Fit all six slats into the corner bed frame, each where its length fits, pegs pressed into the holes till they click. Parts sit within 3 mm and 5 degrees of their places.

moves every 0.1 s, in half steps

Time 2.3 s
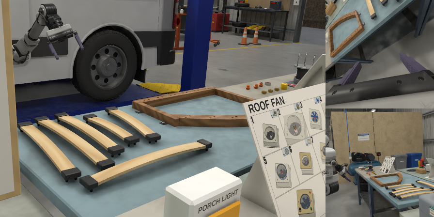C518 R403577665552574457416532456110e319593730

hold
B502501499
B507505497
B515510493
B523516490
B530520486
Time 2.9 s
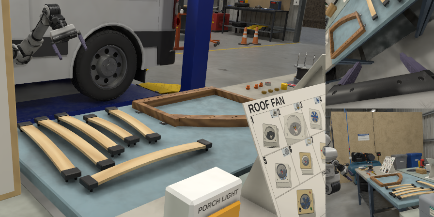C518 R409577663551574456416533457110e326593730

B536525484
B542529481
B547532478
B552535476
B556537475
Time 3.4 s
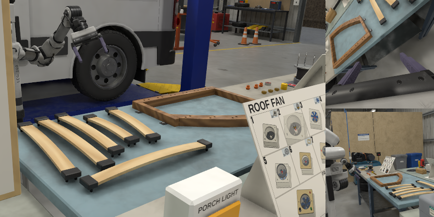C518 R431577654548574453413532462110e357593725

B559539474
B561540472
B561541472
B561541472
B560540473
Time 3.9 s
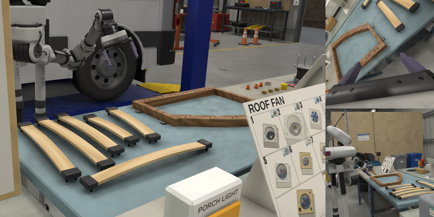C518 R469577636543574448410532472110e399593716

B558538473
B555536475
B551534477
B546531479
B540527481
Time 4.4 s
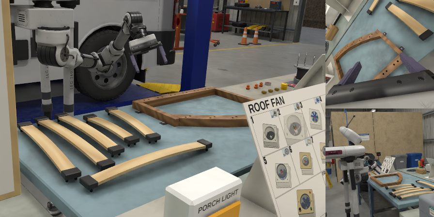C518 R498577618538574445408532480110e435593704

B534523484
B527519488
B520514491
B513509494
hold
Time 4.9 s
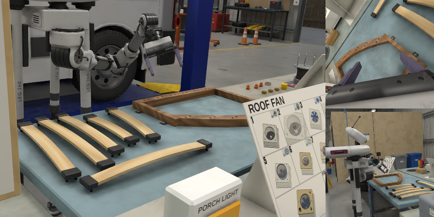C518 R511577609536574443407532484110e452593697

hold
hold
hold
hold
hold
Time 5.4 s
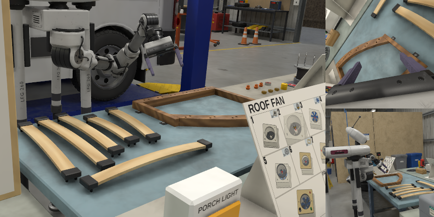C518 R511577608536574443407532484110e452593697

hold
hold
R505500497500502498500
R512498491500504494500
R519498485500506490500e507498496
R528496479499510486500e509496496
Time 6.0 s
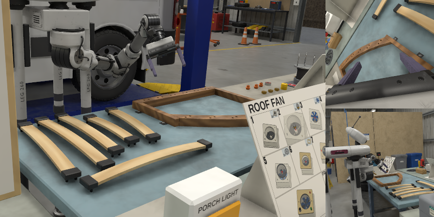C518 R514577607537573442408536486110e454593696

R537494474499514480500e516496490
R546494468500516475500e521498486
R550494461501518471500e523496486
R557492457502520465500e525494484
R562492452504522460500e528496481
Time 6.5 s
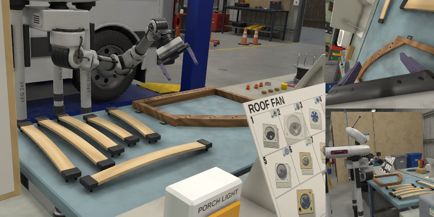C518 R528575597545563436420559502110e459592693

R569492446507522453500e532494478
R571492439510524448500e535494475
R572492435510526442500e535496473
R573492430513528437500e534500471
R570494427518528432500e535500469
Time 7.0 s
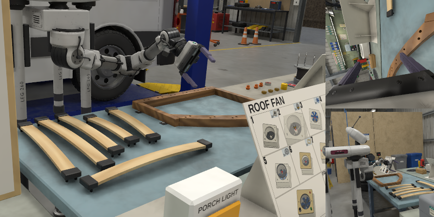C518 R546573581556545430460588525110e468591687

R567494422523528426500e540494463
R562496417525528420500e540494461
R555496412528528415500e539498457
R543500407531528410500e538498455
R530504404532528405500e538496454
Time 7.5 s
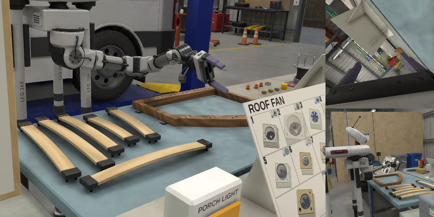C518 R560572561561523424528583548110e478589677

R516506399535528401500e537494452
R503508396536528396500e536494448
R488508392537528392500e537496441
R475506391536528388500e537490439
R463500392533530383500
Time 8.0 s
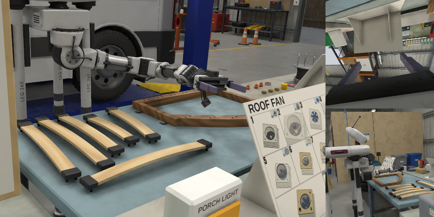C518 R561574534549498413587506549110e488586663

R451492393530530379500
R441488395527530376500e535472425
R431486396522530373500e533460424
R423488404518532372500e530454421
R416498410512534373500e522460422
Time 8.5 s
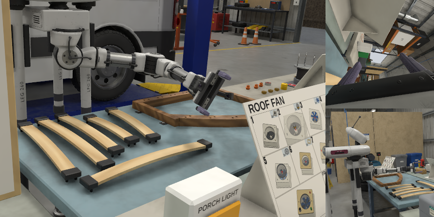C518 R545571506510486401545412517110e497578644

R412506421507538379500e519462417
R411518431504540384500e513460420
R414526443501542388500e510462423
R419532454499544395500e506464422
R425534465497546404500e501462428
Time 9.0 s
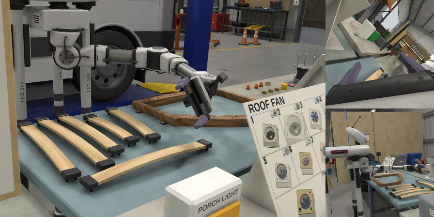C518 R523576489466504406451414514110e500568623

R434536475495546413500e498466433
R444538483495548421500e494470434
R454536489496546427500e493472438
R462532495496544435500e491474447
R469528499496542443500e489472449
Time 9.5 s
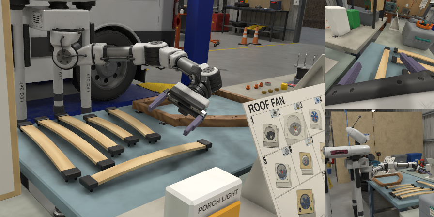C518 R509585484444534425418465545110e499561607

R476524504496540451500
R483518504498536459500
R487516505498530466500
R489512505499526471500
R493510506499522478500
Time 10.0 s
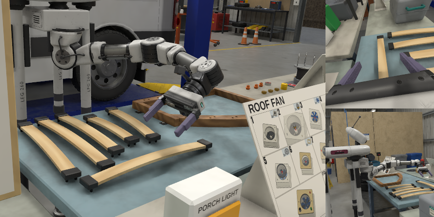C518 R504590485439555443430496571110e497556598

R495504503500516484500
R499502502500510490500
hold
hold
hold
R497514497500500498460
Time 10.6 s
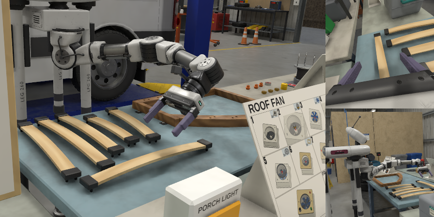C518 R504590486439559447434500575110e496555596

R497530495500502498460
R494544493501502498460
R492550492
R490552492500500500460
R492550494500498500470
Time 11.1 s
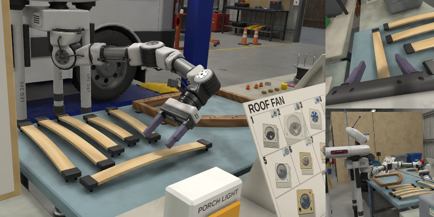C518 R502601484439560448435501576077e496560595

R494546493e501518498
R495542495500500500500e499514496
R495538495
R495534495
R495524495
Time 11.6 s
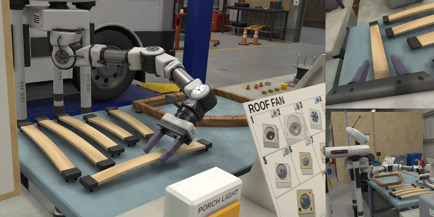C518 R501612483440560448435501576062e496565593

R497516497
hold
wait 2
R500500500500500500460
R500500500500500500460
R500500500500500500460
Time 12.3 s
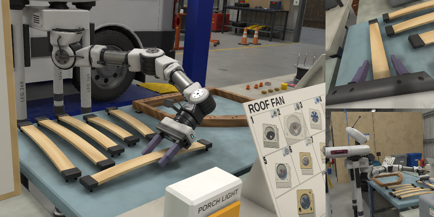C518 R500614482440560448435501576062e496566593

hold
hold
R500500500500500500460
R500500500500500500490
R500500500500500500490
R500500500500500500490
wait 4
R500486500
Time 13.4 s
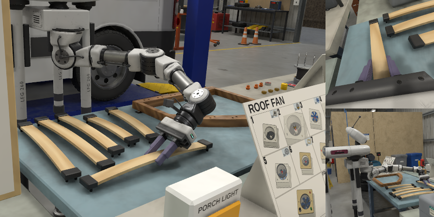C518 R500614482440560448435501576038e496566593

R500472502
R501450504
R503440505
R504446509
R507464511
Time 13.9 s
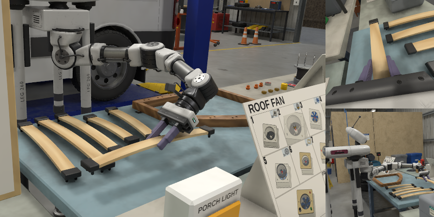C518 R501602484440560448435501576038e496560595

R506482509
R503494503
hold
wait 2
B499500500
B492503500
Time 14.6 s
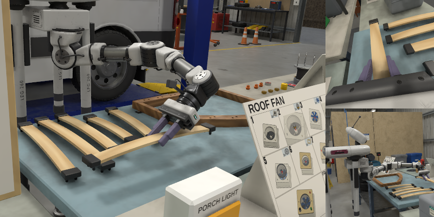C518 R501600484440560447435501576038e496559596

B479508500
B465513500
B453518500
B446521500
B444522499
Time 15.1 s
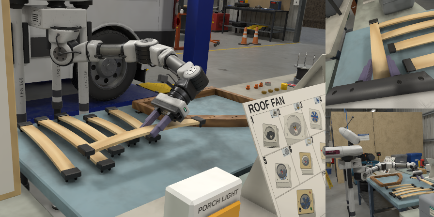C518 R496601500440560448435501576038e489559614

B447520500
B454517500
B466513500
B481508499
hold
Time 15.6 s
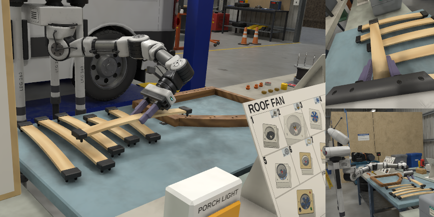C518 R486600524440560447435501576038e481559635

hold
hold
hold
hold
hold
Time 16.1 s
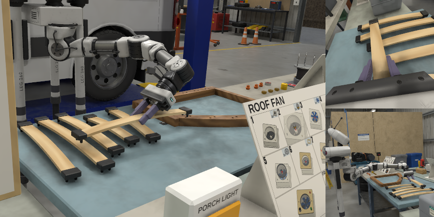C518 R486600523440560448435501576038e481559635

R518496516500490500500
R538490536500482500500
R561488557500474500500
R571490569500470500500
R579494577500468500500e509478593
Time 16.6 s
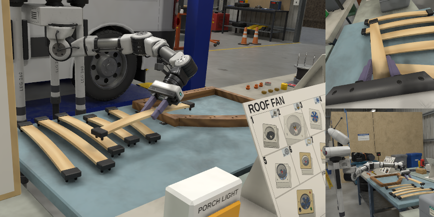C518 R497599534449560438423501564038e484557649

R579496579500468500500
R581500577500468500500
R581500577500468500500
R581500579500468500500
R581498579500468500500
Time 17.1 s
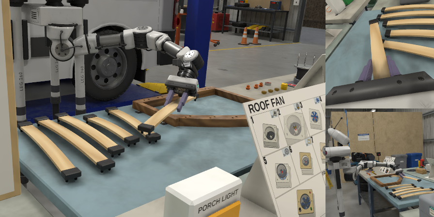C518 R516598552467560427409501541038e484553671

R581500579500468500500e487486563
R581500579500468500500
R582500581500468500500
R582500581500468500500
R582500581500468500500
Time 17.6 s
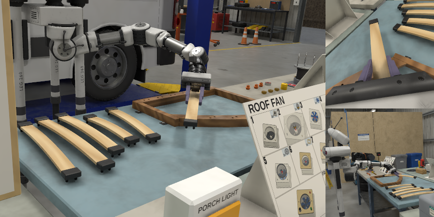C518 R539598576492560420401501511038e480551686

R582500581502468500500
R582500581502466500500e485488532
R582500581500468500500e486488526
R580498581500468498500
R582500583500468498500
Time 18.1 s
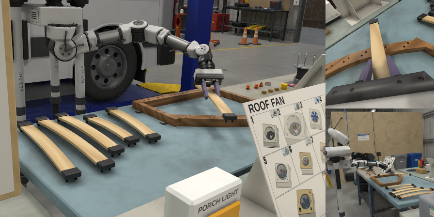C518 R557599595513560421401501485038e477550693

R582500583500468500500
R583500585500466500500
R580500583500466500500
R580498583500468500500
R582500583500468500500
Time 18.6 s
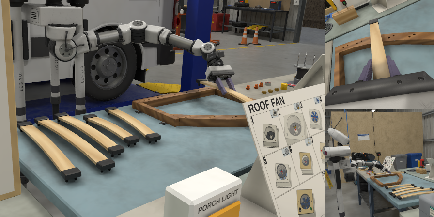C518 R580598619537560429411501454038e476551696

R580502583502468500500
R575502578501472498500e510508481
R565504570500478498500
R548512552500486500500
R531518535500492500500
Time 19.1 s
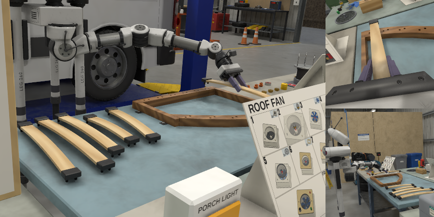C518 R598600639551560439423501436038e479555691

R516514515
R505510505
R502504500
R500504500
hold
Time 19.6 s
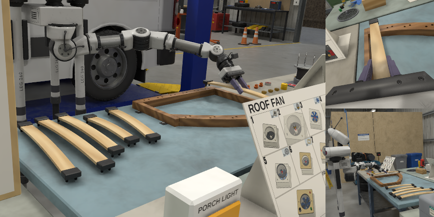C518 R600602640553560440424501435038e480558690

hold
hold
R501502504
R500506508500498500500
R500512508
R499514504
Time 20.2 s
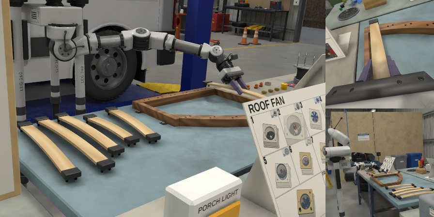C518 R600604641553560440425501434038e480559690

R500516500
R500514500
R500516500
R500516500
R500512500
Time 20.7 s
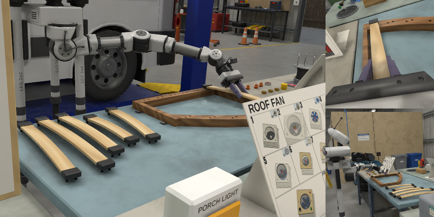C518 R600608642553560440425501434038e480561690

hold
hold
R500514500
R500522500
R500530500
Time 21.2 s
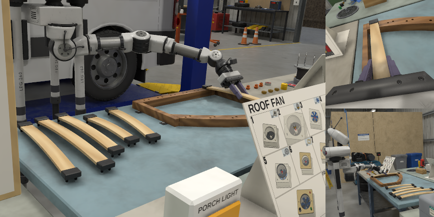C518 R600608642554559440425501434038e480562690

R500534500
R500534500
R498530500
R498518500
R498506500
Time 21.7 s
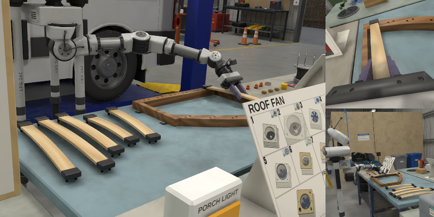C518 R600609642554559440425501434038e480563691

R500496500
R500488500
R500486500
hold
hold
R500486500500502500514
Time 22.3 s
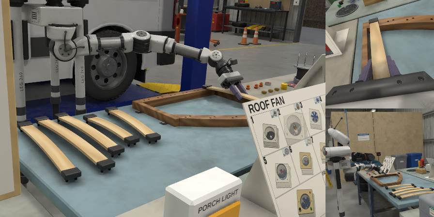C518 R600609642553560441425501434038e480562691

hold
hold
hold
R498500500
hold
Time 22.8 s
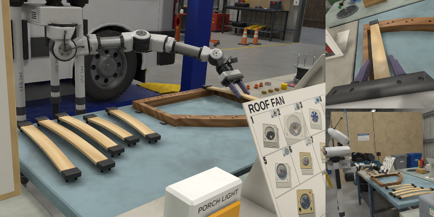C518 R600607642553560440425501434052e480561690

hold
hold
R498476499
R492452494
R467444473
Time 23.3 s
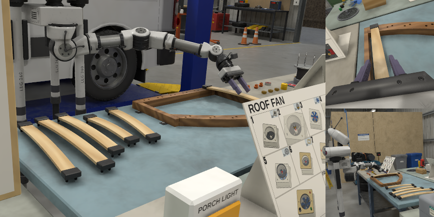C518 R599601641553560440424501434052e480558691

R442460457
R452478464e475462539
R478492487e490504525
Re500534516
R502502500e499546515
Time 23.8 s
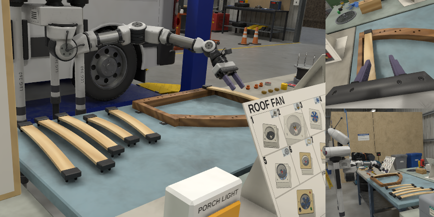C518 R591597635553560440424501435052e475552699

Re502546510
R502498500e499550511
R500498500500500498500e500552510
Re501550506
R498500499500500500510e502550501
